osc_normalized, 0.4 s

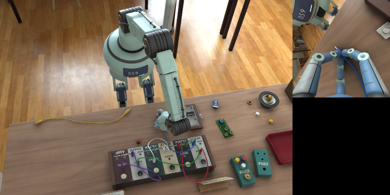R 402 65 17, -64 -14 -75, 73 17 -66, 8, tips 0 -12 145, 12 4 145, -11 3 146. Base. Camera 1114 -157 1199, -58 12 -80, 19 98 1

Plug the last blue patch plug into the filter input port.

[0.044, -0.018, 0.444, 0.094, -0.439, 0.000, 1.00, 0.000, 0.011, -0.002, -0.021, -0.015, -0.011, 0.024, -0.015, -0.011, 0.000, 0.000, 0.000]
